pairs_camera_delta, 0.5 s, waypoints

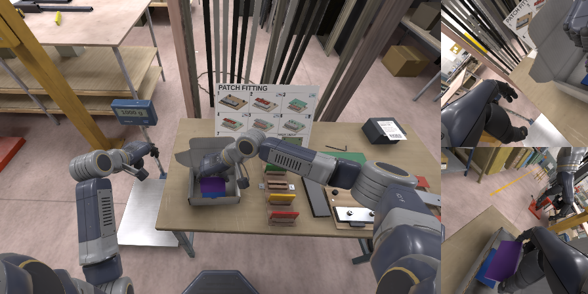R -29 117 700, 0 55 84, -100 3 -1, 60, tips 15 -5 125, 16 95 126, 6 45 63, -10 42 56, -22 42 51. L -250 58 693, 0 50 87, -31 82 -47, 59, tips 15 -10 124, 24 -84 126, 6 -84 125, -10 -40 66, -21 -39 60. Base. Head 0 52. Camera 1560, 0 -61 -79

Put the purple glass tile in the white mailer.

R: position x=+4 y=+30 z=+55 rotation rx=+0.5 ry=-0.5 rz=-0.1 grip=-15 thumb thumb_x=+0 thumb_y=+18 thumb_z=+2 index index_x=+0 index_y=-18 index_z=+1 middle middle_x=+0 middle_y=+0 middle_z=+0 ring ring_x=-1 ring_y=+0 ring_z=+1 little little_x=+0 little_y=+0 little_z=+0 | L: position x=+0 y=+0 z=+0 grip=+1 thumb thumb_x=+0 thumb_y=+0 thumb_z=+0 index index_x=+0 index_y=+1 index_z=+0 middle middle_x=+0 middle_y=+0 middle_z=+0 ring ring_x=+0 ring_y=+0 ring_z=+0 little little_x=+0 little_y=+0 little_z=-1
